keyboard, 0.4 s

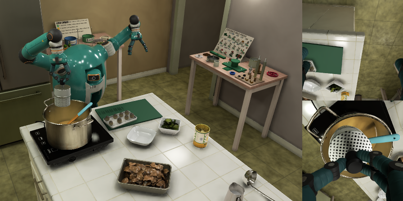R -436 722 1436, 9 99 -14, 99 -8 9, 13, tips 0 -16 143, 12 13 146, -12 16 146. L -53 809 2147, 17 95 -25, 83 0 55, 126, tips 0 75 145, 12 -74 146, -12 -74 146. Base. Camera 1115, 3 50 87, 100 -6 0

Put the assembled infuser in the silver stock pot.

R> d1 f44 s2 i2 q2 j1 x13
